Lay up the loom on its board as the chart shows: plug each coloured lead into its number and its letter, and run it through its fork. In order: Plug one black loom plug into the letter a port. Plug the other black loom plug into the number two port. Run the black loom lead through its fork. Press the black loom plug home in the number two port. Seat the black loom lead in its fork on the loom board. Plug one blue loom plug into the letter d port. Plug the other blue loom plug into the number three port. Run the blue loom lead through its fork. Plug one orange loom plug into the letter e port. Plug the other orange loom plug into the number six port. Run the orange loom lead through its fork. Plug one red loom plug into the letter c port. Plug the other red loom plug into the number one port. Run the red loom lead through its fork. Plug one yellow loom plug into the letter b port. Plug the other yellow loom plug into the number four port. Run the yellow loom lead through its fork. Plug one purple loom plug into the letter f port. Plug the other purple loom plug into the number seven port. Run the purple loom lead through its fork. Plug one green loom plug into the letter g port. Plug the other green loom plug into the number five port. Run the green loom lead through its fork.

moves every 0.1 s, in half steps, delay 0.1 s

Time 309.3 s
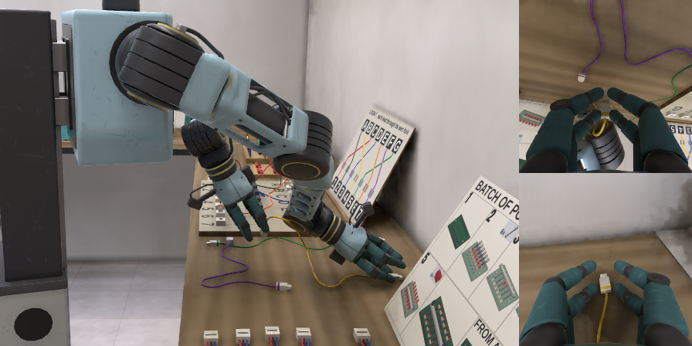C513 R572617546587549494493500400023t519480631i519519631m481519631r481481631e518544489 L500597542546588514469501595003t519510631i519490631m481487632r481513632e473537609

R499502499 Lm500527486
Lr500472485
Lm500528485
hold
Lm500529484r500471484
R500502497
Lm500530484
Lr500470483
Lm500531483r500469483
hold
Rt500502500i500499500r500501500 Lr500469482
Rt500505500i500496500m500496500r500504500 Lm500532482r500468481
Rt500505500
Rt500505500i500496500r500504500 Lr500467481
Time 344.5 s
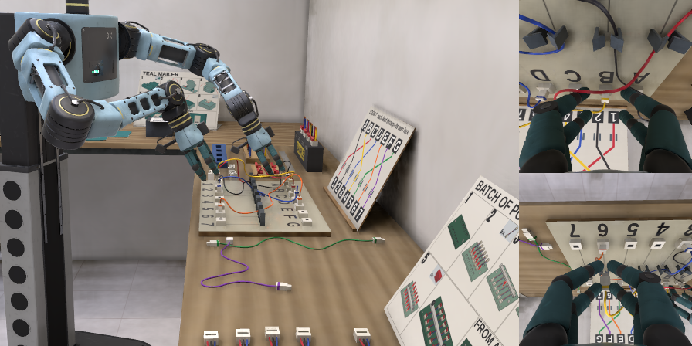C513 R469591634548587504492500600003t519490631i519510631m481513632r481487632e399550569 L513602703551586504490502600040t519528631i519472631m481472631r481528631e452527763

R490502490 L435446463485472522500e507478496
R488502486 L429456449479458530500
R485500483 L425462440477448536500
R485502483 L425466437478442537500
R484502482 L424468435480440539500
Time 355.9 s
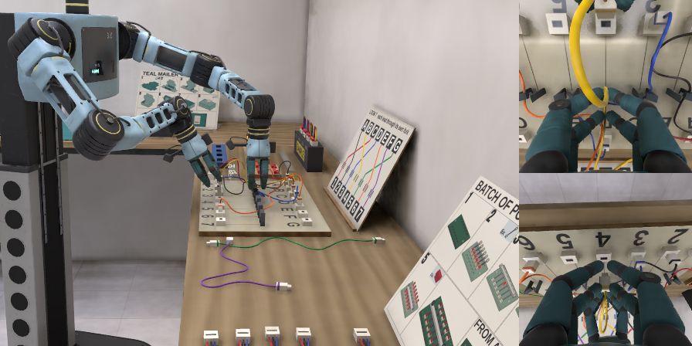C513 R469604666549587509491494599003t519490631i519510631m481513632r481487632e409561593 L501608669500600500493500600001t518507630i519490630m481491629r481508629e458534730

R497526500 L499546501
R499520499 L499530507
R499512501 L497516511
R499508501 L496502513
R499506501 L498498514
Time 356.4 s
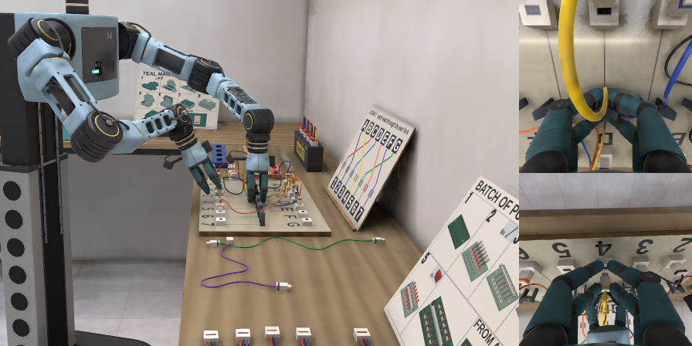C513 R469609666548587510490494599003t519490631i519510631m481513632r481487632e408562593 L500617669500600500493500600001t518507630i519490630m481491629r481508629e457537728

L499490510
R499504499 L499486504
L497486500
R497502500
hold
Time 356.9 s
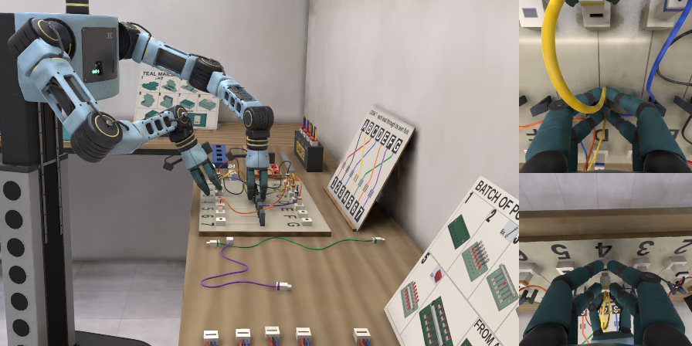C513 R469610666548587510490494599003t519490631i519510631m481513632r481487632e407563593 L500615671501600500493501600001t518507630i519490630m481491629r481508629e458536730

hold
L499502501
hold
R499500499497500500500
R497502500494502500500
R499504501
R499510501
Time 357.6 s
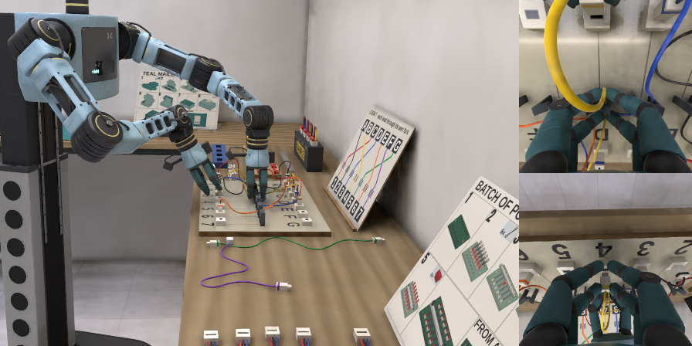C513 R469610666548587508491496599003t519490631i519510631m481513632r481487632e408562593 L500615671500600500493500600001t518507630i519490630m481491629r481508629e458536731

R499512501499500499500
R497514500
R497512500
R499512499
R499514499
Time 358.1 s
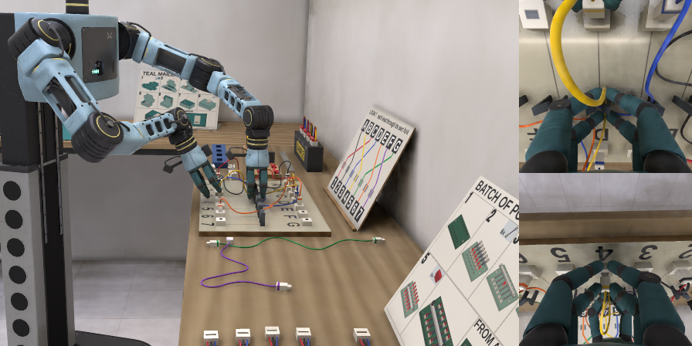C513 R469612666549587507491497600003t519490631i519510631m481513632r481487632e408563594 L500615671500600500493500600001t518507630i519490630m481491629r481508629e458536731

R499518499
hold
Rm500463475
hold
hold
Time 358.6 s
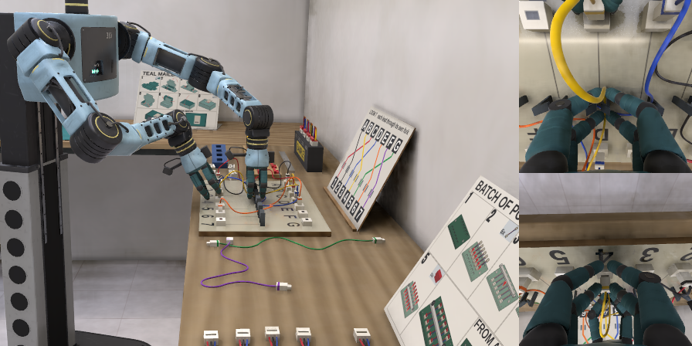C513 R469613666550586507491497600003t519490631i519510631m481513632r481487632e407563594 L500615671500600500493500600001t518507630i519490630m481491629r481508629e458536730

R500516497
R500520497
R500522497
R501518499
hold
hold
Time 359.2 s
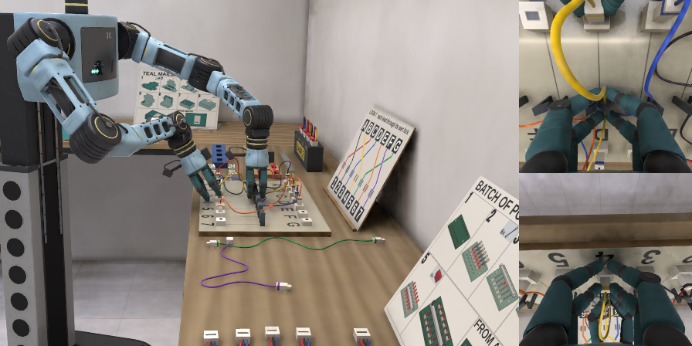C513 R469614666550586507491497600003t519490631i519510631m481513632r481487632e407564594 L500614671500600500493500600001t518507630i519490630m481491629r481508629e458536730

hold
R500506500
R500498500
R500496500
hold
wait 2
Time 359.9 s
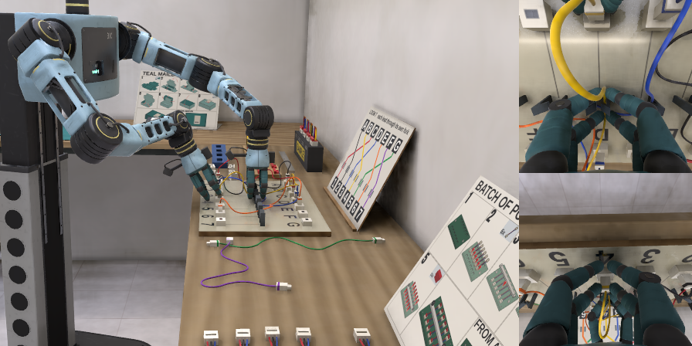C513 R469613666549587507491497600003t519490631i519510631m481513632r481487632e407563594 L500615671500600500493500600001t518507630i519490630m481491629r481508629e458536731

R499504501t500487500i500513500m500474481r500526481 Lt500515501i500489501m500488502r500513502
R499508501t500482500i500518500m500481485r500518485 Lt500517501i500487501m500486502r500516502
Rm500484486r500515486 Lt500516501i500487502m500485502r500516502
R497506500t500492500m500487489r500513489 Lt500504500i500495501m500495501r500505501
Rm500490492r500511492 Lt500498500i500501500m500501500r500499500
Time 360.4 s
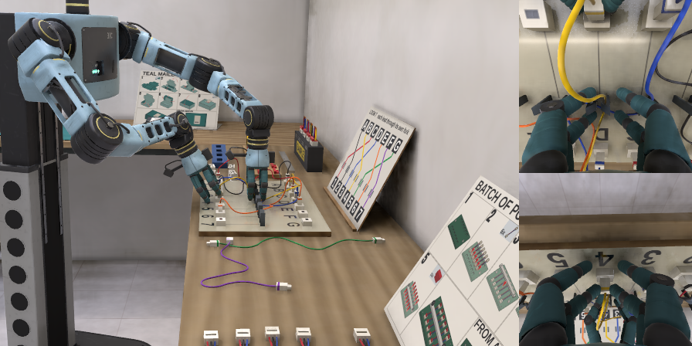C513 R469614666549587507491497600036t519474631i519526631m481513627r481486628e407564595 L500615671500600500493500600028t518523631i519479631m481478631r481522631e458536731

Rm500493495r500509494 Lt500496500
Rm500495497r500507496
Rm500497499r500504498
Rt500498501m500499500r500502500
Rm500502501r500499501
Rm500504502r500497502
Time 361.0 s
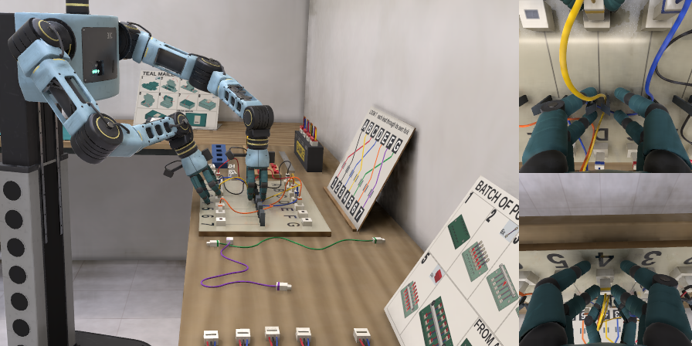C513 R469614666549587507491497600039t518472631i519528631m481515627r481485627e407564595 L500615671500600500493500600023t518519631i519480631m481480631r481520631e458536731

Rm500506503r500495502
Rm500509503r500492503
Rm500510503r500490503
Rr500492502
hold
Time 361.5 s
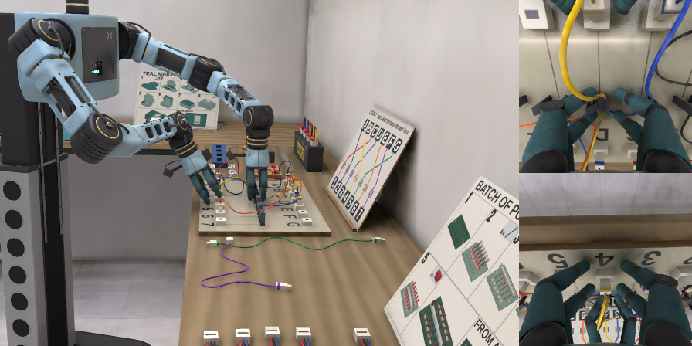C513 R469614666549587507491497600040t518472631i519528631m481525630r481476630e407564595 L500615671500600500493500600023t518519631i519480631m481480631r481520631e458536731

hold
R490492499 L497490500
R482482499m500501500r500499500 L497480500
R467466497 L499462501
R457454495t500501499e497492477 L497446500
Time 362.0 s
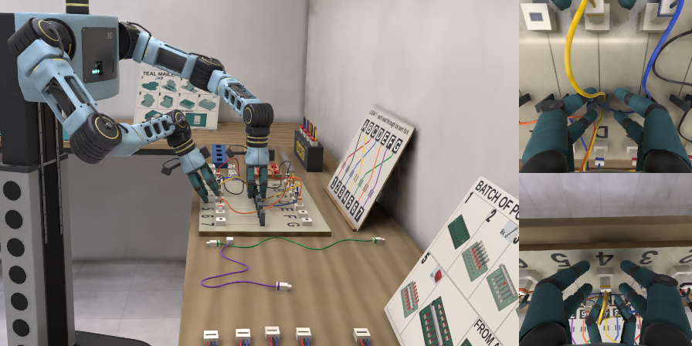C513 R467612666549587507491497600040t518471632i519528631m481528631r481473631e407564594 L500612671500600500493500600023t518519631i519480631m481480631r481520631e458536731

R455442495 L499428501
R459432497 L499414499
R472420498 L499396499e512450517
R484414499 L499386501
R494426500 L499396501
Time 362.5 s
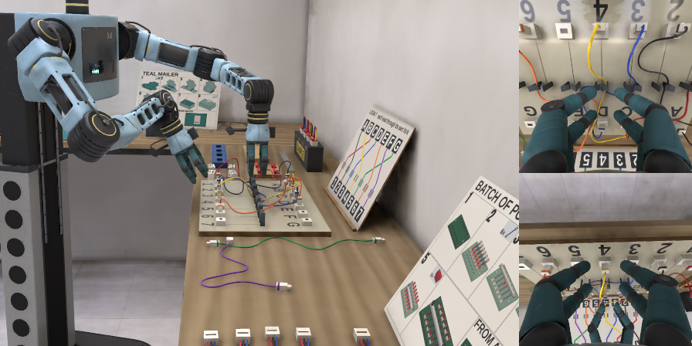C513 R459598665549587507491497600039t518472631i519528631m481528631r481472631e407562590 L500594671501600499493501600023t518519631i519480631m481480631r481520631e460529735

R497444500 L499420501
R500468500 L497454500
hold
hold
R497500500
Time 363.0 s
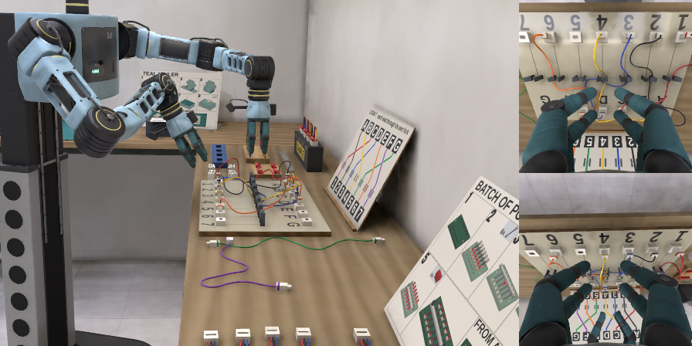C513 R459588665549587507491497600039t518472631i519528631m481528631r481472631e410559591 L500581671501600499493501600023t518519631i519480631m481480631r481520631e461522737

hold
hold
B500497501
B501491504
B501484507
R498502496 B502477510
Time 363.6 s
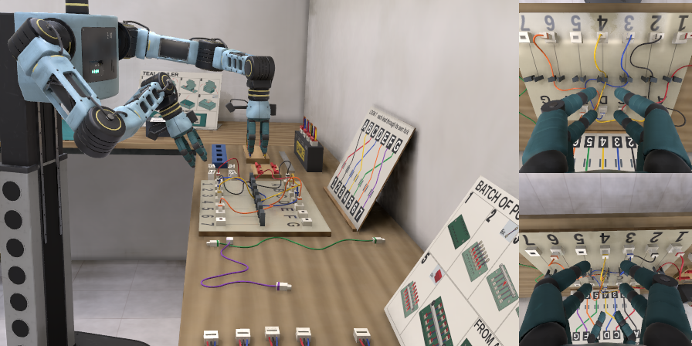C513 R458588664549587507491498600039t518472631i519528631m481528631r481472631e410559589 L500581671500600499492501600023t518519631i519480631m481480631r481520631e461522736

B503471513
B503466516
B503461518
B504455520
B505450522
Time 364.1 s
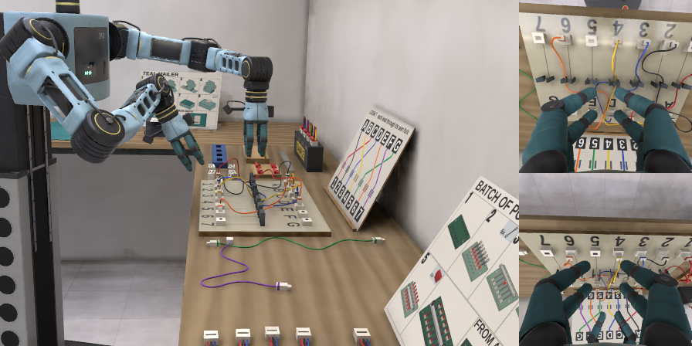C513 R457588653548587509485497599039t518472631i519528631m481528631r481472631e413559575 L498581661500600499487501599023t518519631i519480631m481480631r481520631e455522725

B505445524
B506441526
B506438528
B506436529
B507434529
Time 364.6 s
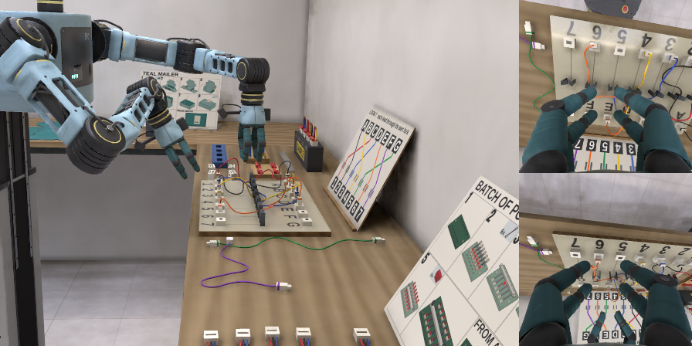C513 R456588631547587514476497597039t518472631i519528631m481528631r481472631e419559550 L496581643500600500478500597023t518519631i519480631m481480631r481520631e447522702

B507432530
B507431531
B507430531
B507431531
B507432531
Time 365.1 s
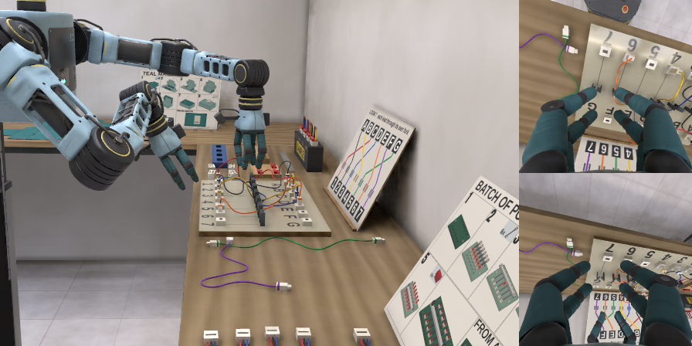C513 R457588604545587519465497594039t518472631i519528631m481528631r481472631e430559520 L495581621500600500466500594023t518519631i519480631m481480631r481520631e440522675

B507433530
B507435529
B506438528
B506442526
B505445524
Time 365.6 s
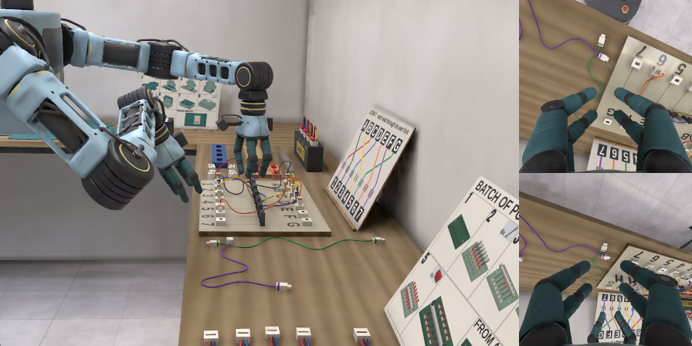C513 R461588579543587525455497589039t518472631i519528631m481528631r481472631e444559492 L497581600500600500456500590023t518519631i519480631m481480631r481520631e437522647

B505449522
B504454521
B504460518
B503466516
B502471513
